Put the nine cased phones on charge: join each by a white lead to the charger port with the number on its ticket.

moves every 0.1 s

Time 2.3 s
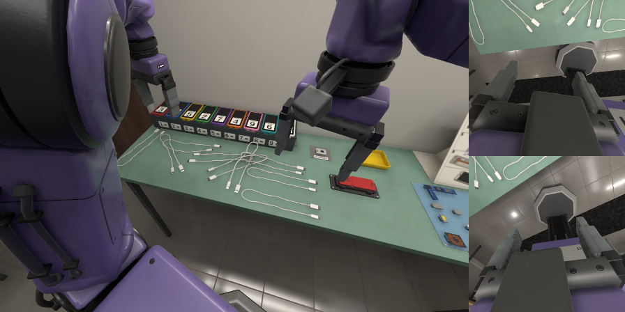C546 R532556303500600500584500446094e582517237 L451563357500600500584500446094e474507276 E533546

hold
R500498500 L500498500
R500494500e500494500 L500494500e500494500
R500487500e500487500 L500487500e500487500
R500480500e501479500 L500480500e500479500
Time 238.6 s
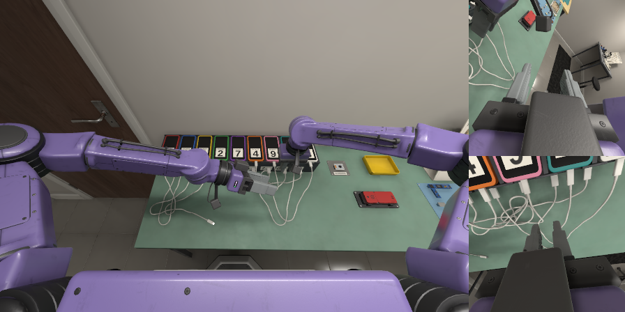C555 R551650341500600500600500500022e612564292 L527618303592536486510443418051e399567299 E500555

L465527413515554515500e500507500
L451539433519550521500e500506500
L442548455523544526500e499505500
L437551477526538529500e499504500
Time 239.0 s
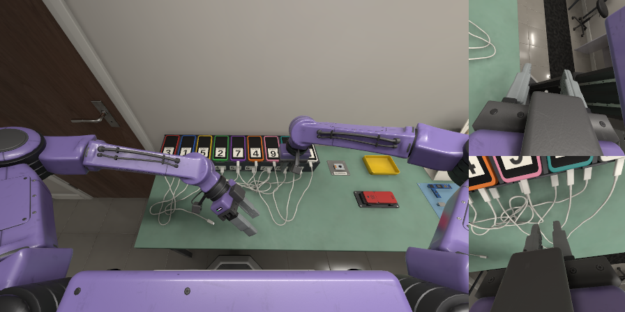C555 R551650341500600500600500500022e612563292 L513629282564561453474459413051e398569298 E500555

L436549498529531531500e502501501
L438544515530525531500e501502501
L443536529531519529500e502500501
L450529537531514527500e503501502
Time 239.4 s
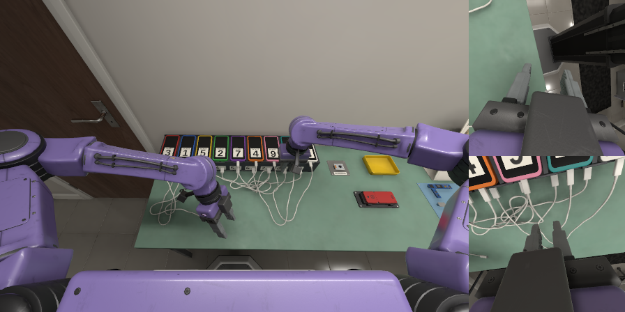C555 R551650341500600500600500500022e612563292 L493643285528589464460477411051e398570298 E500555

L457520541530510523500e502501501
L465512541527507519500e502499501
L473506537523505515500e502500501
L479503531519503512500e501499501
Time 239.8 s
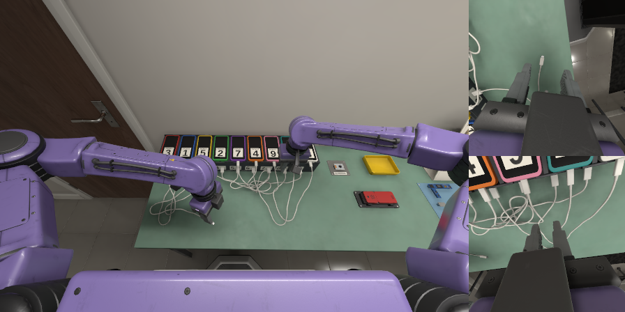C555 R551650341500600500600500500022e612564292 L482647298506599490456494410051e398570298 E500555

L486500523514502509500e503501502
L492500514
hold
L498500502502500501500
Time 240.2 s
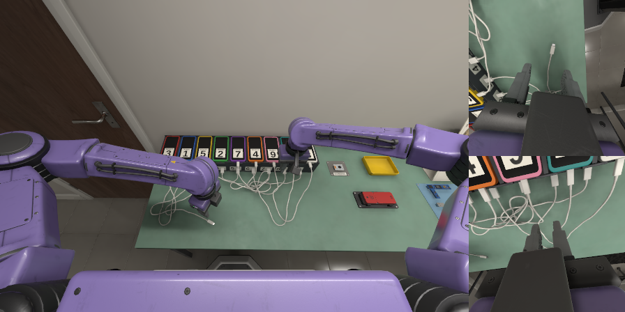C555 R551651341500600500600500500022e612564293 L480649302500600499456499410051e398572299 E500555

L499500501
hold
hold
L499507499
L497516497
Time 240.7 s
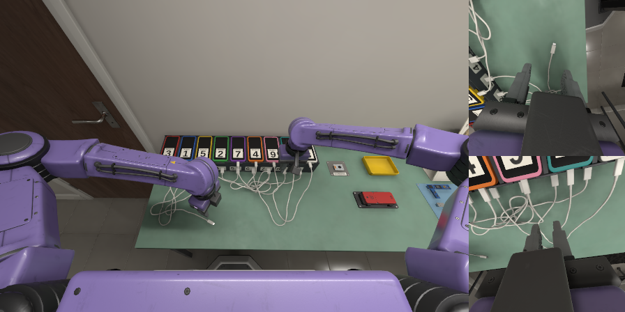C555 R551651341500600500600500500022e612564293 L479649303500600500456500410051e398572298 E500555

L495530495
L492541494e496524497
L491547493e498529496
L490548493e497529495
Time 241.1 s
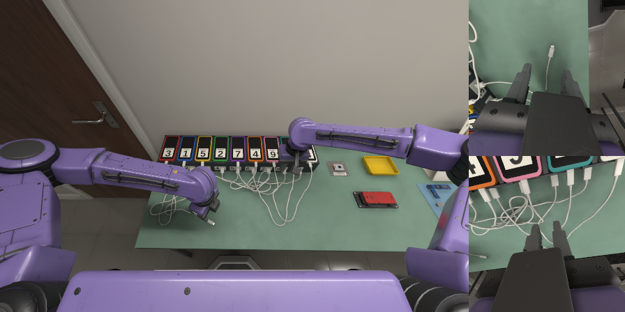C555 R551651341500600500600500500022e612564293 L477660301500600500456500410051e398578298 E500555

L492541493e497524495
L494532494
L497519496
hold
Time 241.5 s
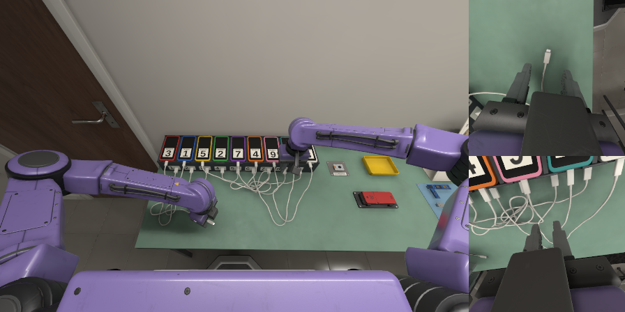C555 R551651341500600500600500500022e612564293 L475671299500600500456500410051e398585297 E500555

hold
hold
hold
L499508501500501500470
L498517502
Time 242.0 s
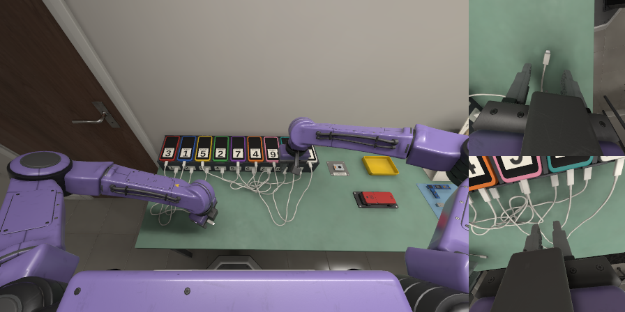C555 R551651341500600500600500500022e612564293 L475673299500600500456500410043e398585297 E500555

L497527503
L497531502e502518497
L498530502
L499525501
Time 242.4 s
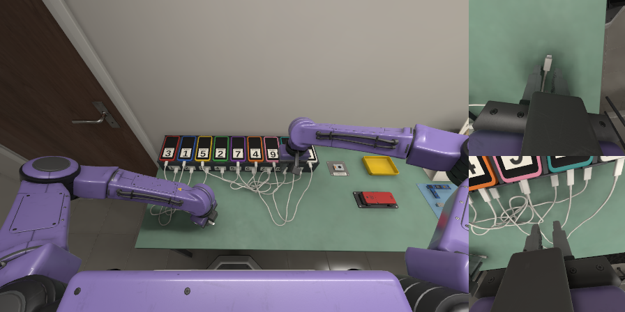C555 R551651340500600500600500500022e612564293 L474682300500600500455500411021e399590296 E500555

L499516500
hold
hold
hold
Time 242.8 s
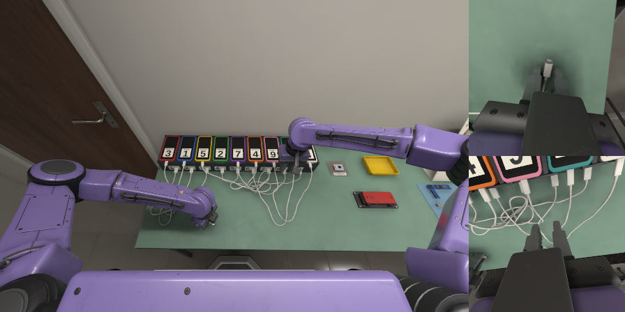C555 R551651341500600500600500500022e612564293 L474686300500600500455500411021e400592296 E500555

L500500500
L500500500500500500479
hold
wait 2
L500496500
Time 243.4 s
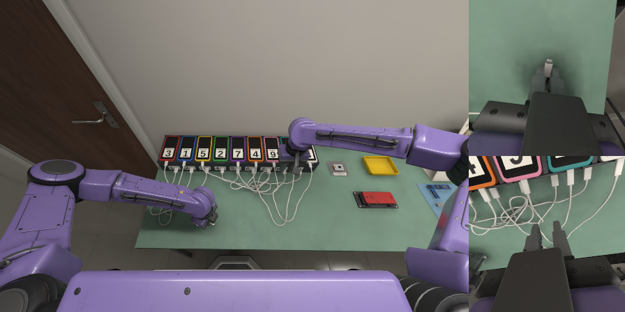C555 R551651341500600500600500500022e612564293 L474686300500600500455500411011e400592296 E500555

L500491500
L500483500
L500475500
L500473499e495486500
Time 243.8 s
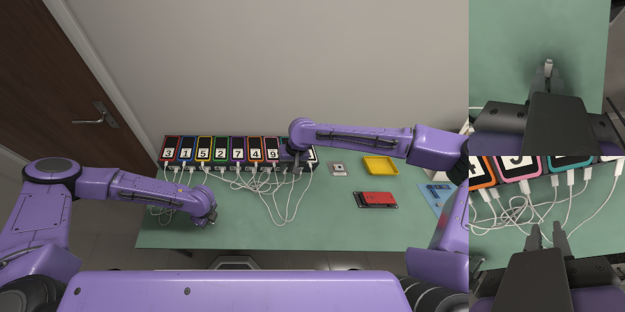C555 R551651341500600500600500500022e612564293 L474681300500600500455500411011e399590296 E500555

L500475500e494488499
L500482500
hold
L500496500
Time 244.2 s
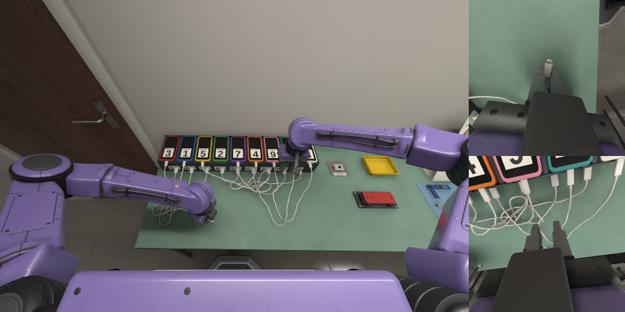C555 R551651341500600500600500500022e612564293 L474675300500600500455500411011e397586296 E500555

hold
hold
L501489502500497500500
L501479506500493500500
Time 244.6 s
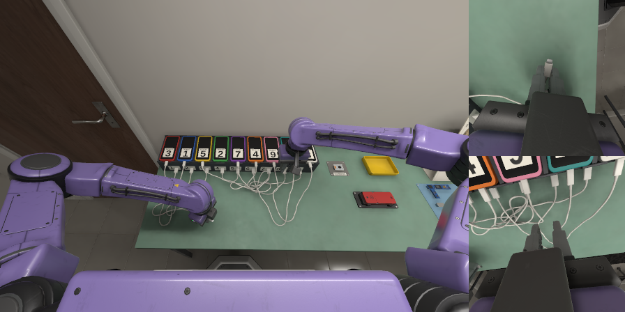C555 R551651341500600500600500500022e612564293 L474673300500600500456500410011e397586296 E500555

L503467512500485500500
L504462518500478500500e498479502
L505467523500472500500e503481504
L506477527500468500500e505486505
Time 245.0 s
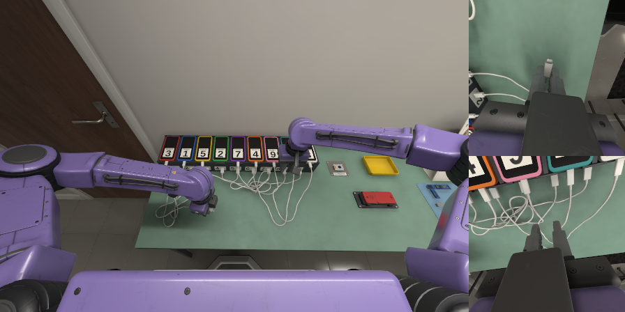C555 R551651341500600500600500500022e612564293 L476662306500600500479500402011e397579297 E500555

L506488528500466500500e507491506
L507494529500465500500e509494507
L507498529500465500500e510498507
L507499529500465500500
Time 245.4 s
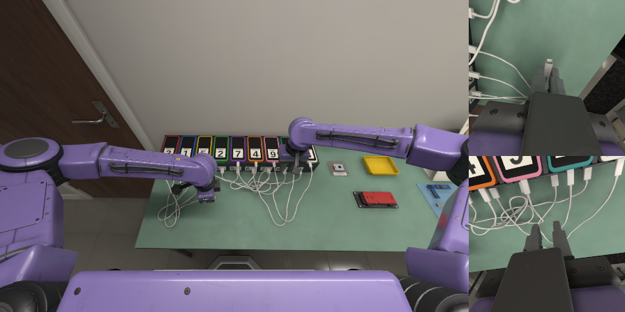C555 R551651341500600500600500500022e612564293 L478660315500600500517500401011e399577299 E500555

L506500529500465500500
L506500529500465499500
L506500529500465499500e513499507
L506500529500465499500e513499507
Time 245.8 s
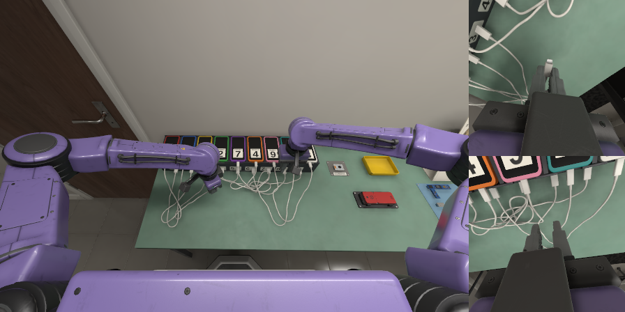C555 R551651341500600500600500500022e612564293 L480660324500600500553500415011e403576302 E500555

L506500529500465500500e513499507
L506500529501465500500e514499507
L506499529501465500500
L507500529501465500500
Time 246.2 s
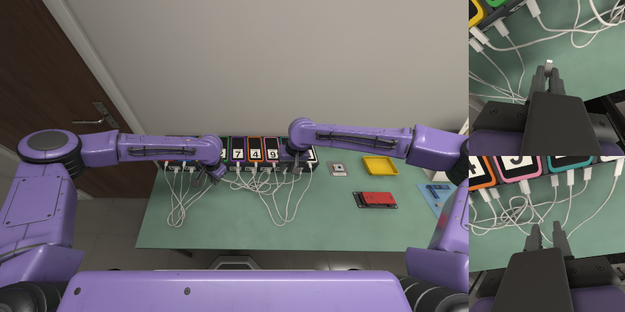C555 R551651341500600500600500500022e612564293 L481661334500600500582500442011e408576304 E500555

L506501529501465500500
L506503529500465500500e517501507
L506508529500465500500
L506513528500466499500
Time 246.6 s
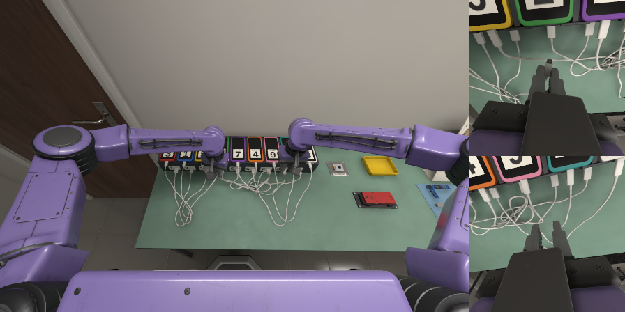C555 R551651341500600500600500500022e612564293 L483662343500600500598500478011e413575306 E500555

L505515528501473500500
L504513526501482500500
L502508518501490500500
L501504510
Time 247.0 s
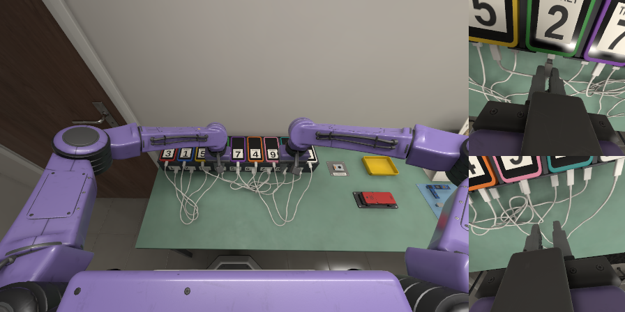C555 R551651340500600500600500500022e612564293 L484666350500600501600500498011e420577308 E500555

hold
hold
hold
L499500501
L499500502
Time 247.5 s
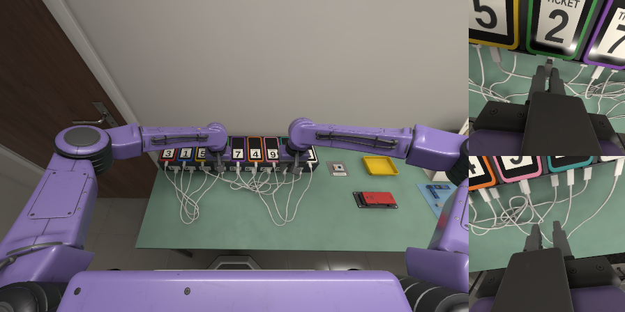C555 R551651341500600500600500500022e612564293 L484666351500600501600500499011e420578308 E500555

L499500505
L499500506e501504500
L500500508e502506500
L500500510
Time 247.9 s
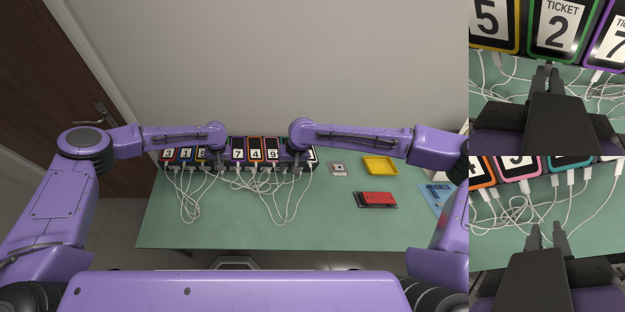C555 R551651341500600500600500500022e612564293 L484666353500600501600500499011e420578309 E500555

L500500511
L500500513
hold
hold
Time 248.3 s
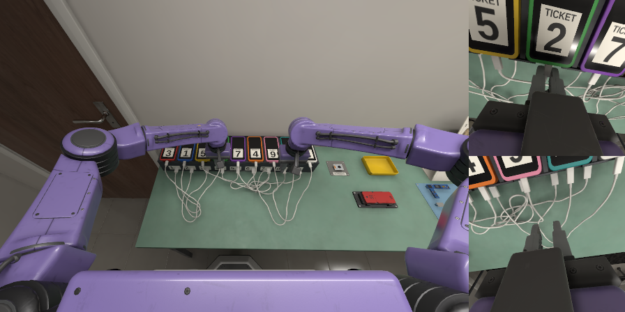C555 R551651341500600500600500500022e612564293 L484666355500600500600500499011e422580310 E500555

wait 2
L499500504
L499500501
L499500499
L499500497
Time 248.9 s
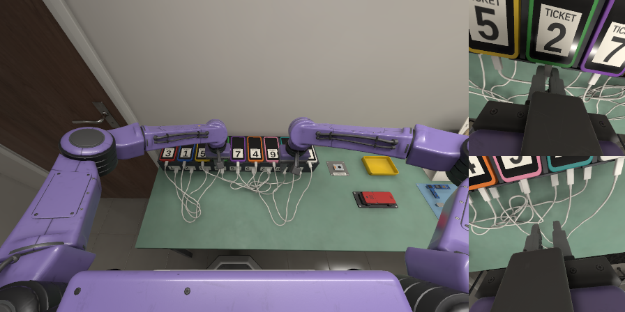C555 R551651341500600500600500500022e612564293 L484666354500600501600500499011e421579309 E500555

hold
hold
hold
hold
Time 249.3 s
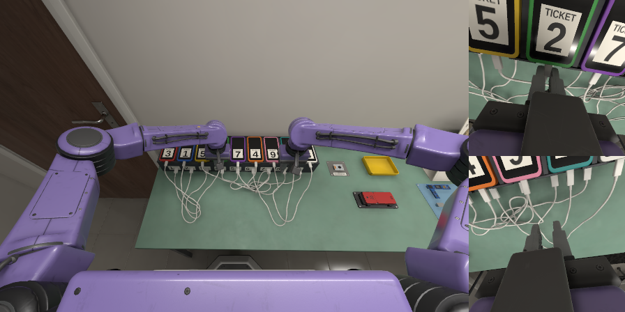C555 R551651340500600500600500500022e612564292 L484666354500600501600500499011e421579308 E500555

R509497497500500500503 L500500498500501500510
R520494493500500500510 L500498498500501500507
R538489488 L500490499
R552485484500500500508e535503458 L497480499
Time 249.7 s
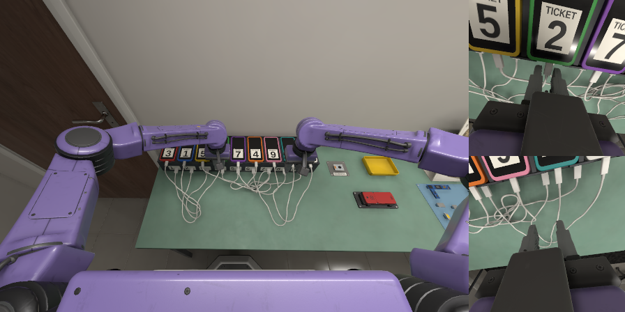C555 R558649338500600500600500500040e616564289 L484665353500600502600500498018e421578308 E500555

R564482481 L482474495500500500505
R569481479500500500507 L464472488499499500510e460484487
R571480478 L445474482
R571480477499500500507 L435477478499500500506
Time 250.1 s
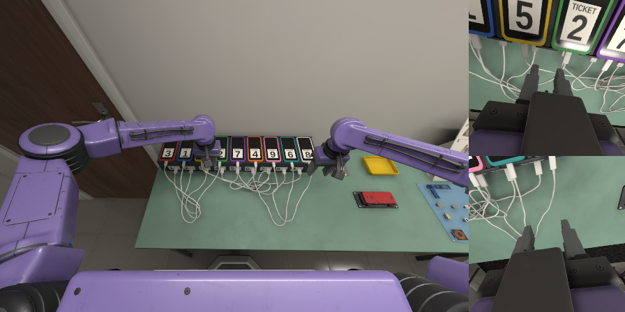C555 R579643332500600501600500500054e628566270 L473656350500600501600500499034e410573305 E500555

R569480478 L430479477e439485464
R565482479 L429479476499500500505e440489458
R554486483 L429479476e443493453
R541489487 L428479476499500500505e447493448
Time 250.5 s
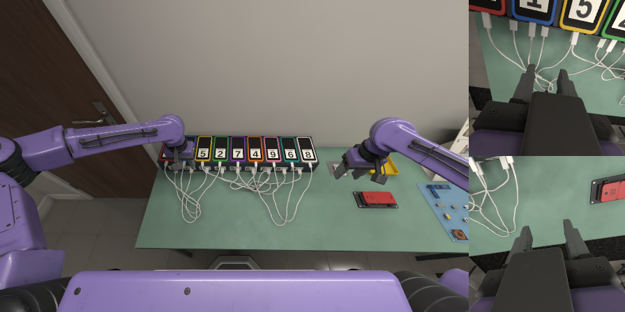C555 R599637327499600500600501500054e634572252 L450649343501600501600499499044e391569293 E500555

R525493492 L428480476e452497445
R513496496500500499503 L428480476499500500506e456500441
L428480476e463503441
L428480476499500501504e468504439
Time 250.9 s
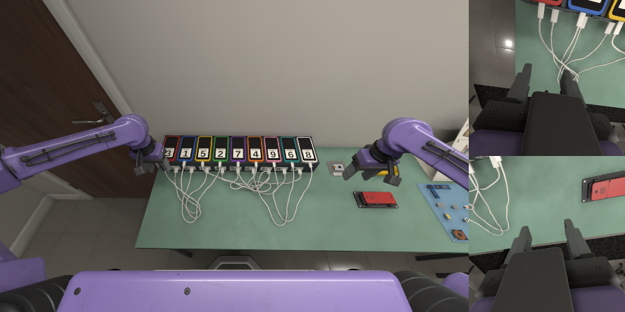C555 R604636325500600500600500500057e635574247 L428643335501600501600499499054e376568274 E500555

L431481476e474508441
L436482478
L448485482
L460489486
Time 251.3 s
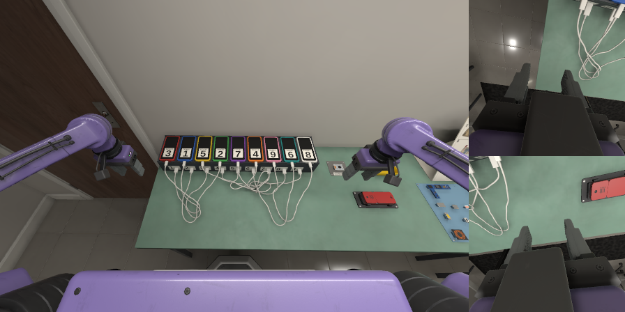C555 R604636325500600500600500500057e635574247 L409637328501600501600499499054e369571256 E500555

L475494492
R500501501 L488497496499500501503
hold
hold
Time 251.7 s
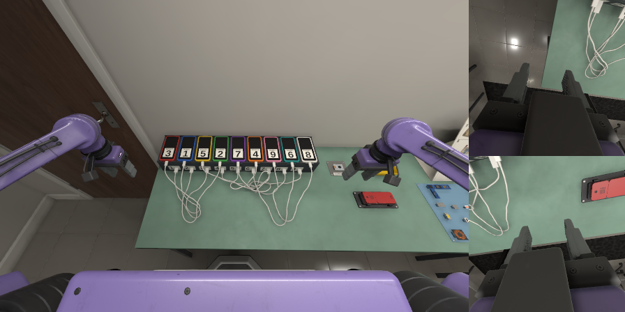C555 R604636325500600500600500500057e635574247 L404636327500600500600500499057e368572251 E500555

L499500500
hold
hold
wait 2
L508503503
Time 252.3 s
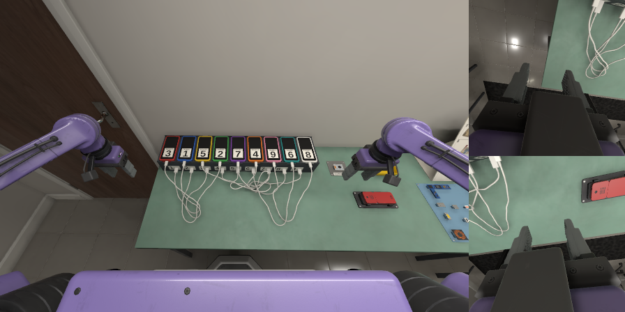C555 R604636325500600500600500500057e635574247 L404636327500600500600500499057e368572251 E500555

L517507507
L530512512
L541516516500500500497
L550519520
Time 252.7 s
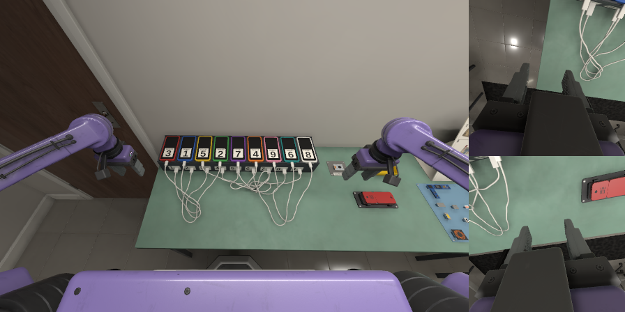C555 R604636325500600500600500500057e635574247 L412639330500600500600500499054e370570259 E500555

L555521522e521496552
L557523523
L558523523500500499500
L558523523
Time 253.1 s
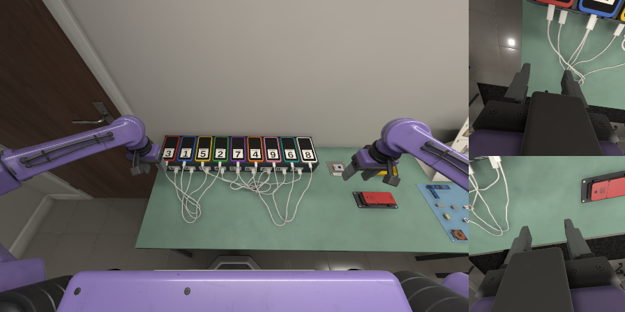C555 R604636325500600500600500500057e635574247 L429646337499600500600501499054e377569275 E500555

L558523523
L558523523e541505547
L558523523501500500497e542511543
L556521522501500500497
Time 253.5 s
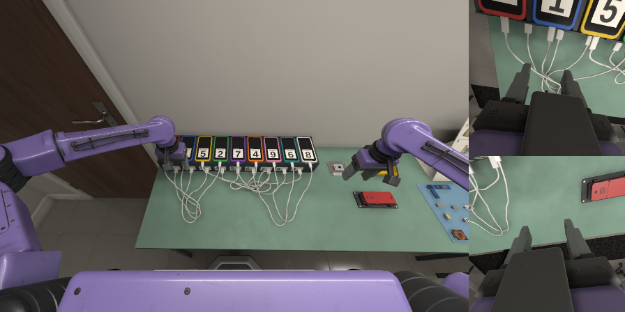C555 R604636325500600500600500500057e635574247 L447653345499600499600501499051e390569291 E500555

R500499500 L552520521
L543516517
L533513513
L520507508
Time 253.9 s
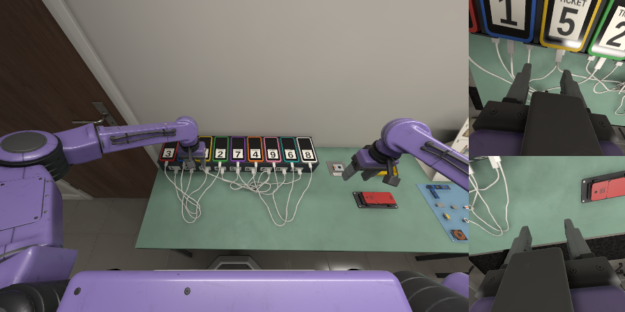C555 R604637325500600500600500500057e635574247 L462660350499600499600501499051e402573301 E500555

hold
hold
hold
hold
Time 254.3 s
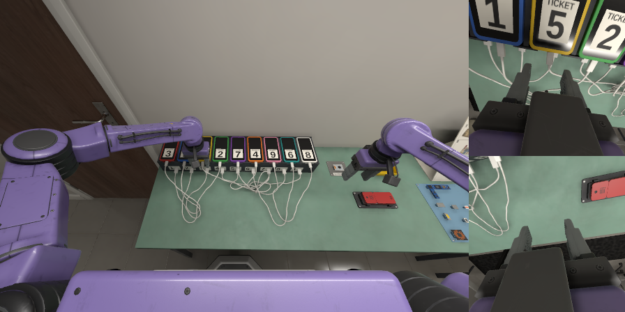C555 R604636325500600500600500500057e635574247 L464661352500600500600500499051e404574302 E500555

hold
L500502506500499499481
L500504510
L499509511
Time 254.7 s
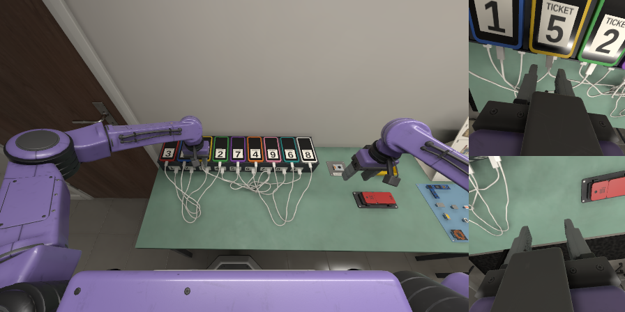C555 R604636325500600500600500500057e635574247 L464661353500600500600500500032e405574303 E500555

L499513508e506510503
L500515504e503512501
L500513501e504510502
L500508500
